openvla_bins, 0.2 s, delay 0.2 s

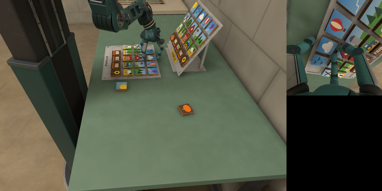R 18 -213 983, -15 76 64, -99 -7 -15, 50, tips 0 -66 153, 14 8 151, -15 9 152. Base. Camera 1378, 1 -72 -69

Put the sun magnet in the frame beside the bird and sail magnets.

124 126 115 129 130 128 85 128 128 128 128 128 128 128 128 128 128 128 128
